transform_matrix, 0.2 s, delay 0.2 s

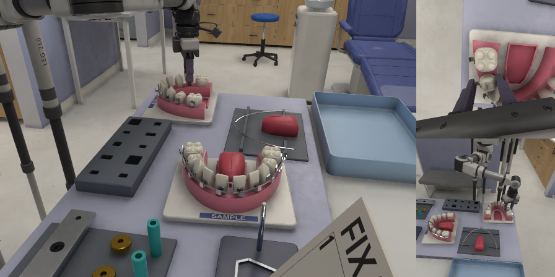R 557 349 73, 0 0 -100, 67 -74 0, 38. Base. Camera 1114 -470 414, -44 75 -49, 86 51 1
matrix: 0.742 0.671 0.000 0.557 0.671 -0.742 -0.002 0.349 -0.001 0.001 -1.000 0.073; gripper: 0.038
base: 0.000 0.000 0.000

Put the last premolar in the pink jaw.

matrix: 0.742 0.670 -0.002 0.556 0.670 -0.742 -0.007 0.349 -0.006 0.003 -1.000 0.062; gripper: 0.053
